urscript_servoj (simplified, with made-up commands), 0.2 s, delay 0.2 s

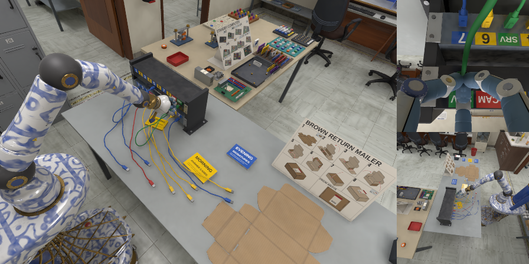R joints 5 39 5 104 2 -10 -67, 709 -8 186, 74 1 -67, 31 88 36, 0, tips 0 -8 144, 7 4 145, -3 2 143. Torso joints 588. Base. Camera 166 -582 944, 52 38 -77, 67 -74 8
servoj([0.0836, 0.6736, 0.0792, 1.8130, 0.0424, -0.1726, -1.1691])
rq_move(255)
set_thumb([0.000, -0.008, 0.144])
set_index([0.007, 0.004, 0.145])
set_middle([-0.003, 0.002, 0.143])
set_torso([0.588])
set_base([0.000, 0.000, 0.0000])

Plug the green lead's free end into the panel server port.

servoj([0.0756, 0.7002, 0.0719, 1.7657, 0.0446, -0.1495, -1.1684])
rq_move(220)
set_thumb([0.000, 0.011, 0.133])
set_index([-0.018, -0.011, 0.124])
set_middle([0.019, -0.011, 0.124])
